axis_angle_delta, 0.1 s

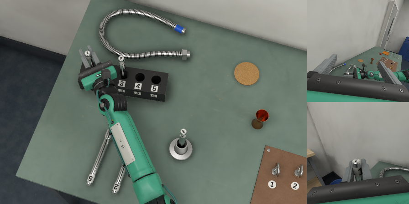R 750 22 185, 84 54 -1, 54 -84 0, 19. L 595 216 485, 41 -91 -7, -91 -41 -3, 110. Camera 44 -288 1675, 35 5 -94, 11 -99 -1

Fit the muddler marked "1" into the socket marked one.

right position: 0.0 0.0 -0.1; rotation: -0.99 0.03 0.12 0.3; gripper: 0.1
left position: 0.0 0.0 0.0; rotation: 0.71 -0.70 -0.06 0.1
